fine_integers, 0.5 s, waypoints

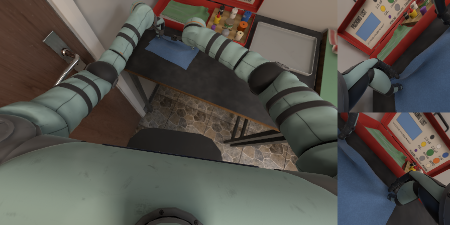R 631 -34 20, 5 -1 -100, 96 -28 6, 9, tips 10 32 103, 18 46 105, 3 60 105. L 688 141 21, 7 -2 -100, -96 28 -7, 18, tips 12 -24 104, 18 -49 106, 3 -59 105. Base. Head 8 66. Camera 110 9 548, 29 6 -95, 14 -99 -2
63080,-3429,2010,24798,18570,550,868,1022,3211,10263,1782,4645,10477,308,6032,10540,68825,14105,2130,-18550,24810,-843,1750,1221,-2360,10384,1790,-4855,10552,347,-5884,10533,0,0,0,1398,11517

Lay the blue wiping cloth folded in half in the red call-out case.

63027,-3382,2085,24796,18566,549,5075,1250,727,10457,1736,7069,10516,343,7080,10539,68770,14157,2151,-18546,24810,-852,5022,1291,-748,10508,1743,-7174,10491,332,-7120,10558,17,1,-1,1508,11428
